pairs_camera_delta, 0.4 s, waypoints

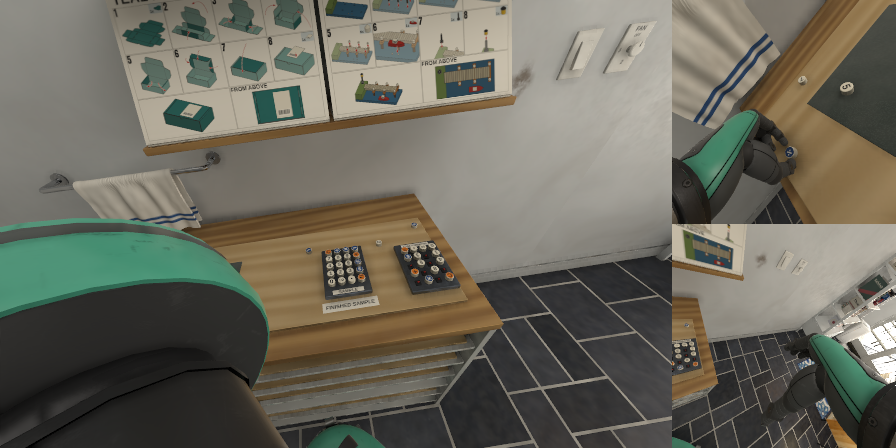R 335 -134 108, 10 75 65, 67 -53 51, 96, tips 15 -12 123, 21 106 124, 4 106 125, -13 107 122, -28 104 102. L -624 181 660, 9 75 65, -21 65 -73, 12, tips 15 -28 124, 15 -66 125, 6 -43 74, -10 -40 66, -21 -39 59. Base. Head 43 34. Camera 1283, -10 -75 -65

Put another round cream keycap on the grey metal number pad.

R: position x=+0 y=+0 z=-1 | L: position x=+0 y=+5 z=+4 rotation rx=+0.0 ry=-0.1 rz=+0.1 grip=-1 thumb thumb_x=+0 thumb_y=-2 thumb_z=+0 index index_x=+0 index_y=+2 index_z=+0 middle middle_x=+0 middle_y=+0 middle_z=+0 ring ring_x=+0 ring_y=+0 ring_z=+0 little little_x=+0 little_y=+0 little_z=+0 | base forward=+0 left=+0 turn_left=+0.0
